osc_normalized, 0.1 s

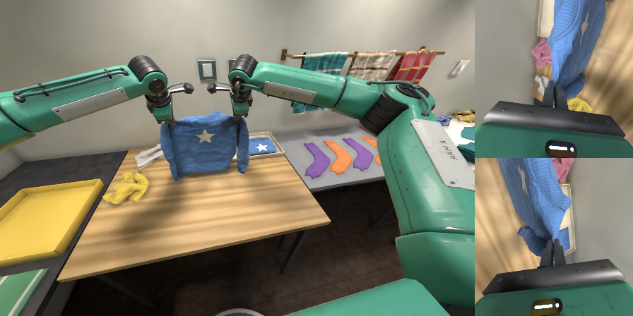R 730 -137 1074, 53 0 -85, 85 -1 53, 3. L 733 110 1075, 52 -1 -85, -85 0 -52, 4. Base. Head -12 38. Camera 141 -18 1342, 76 -16 -62, -21 -98 0

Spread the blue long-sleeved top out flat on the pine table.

[-0.039, 0.002, -0.045, 0.001, -0.013, 0.001, 0.97, -0.042, 0.004, -0.042, 0.009, -0.009, 0.001, 0.98, 0.000, 0.000, 0.000, 0.000, 0.000]
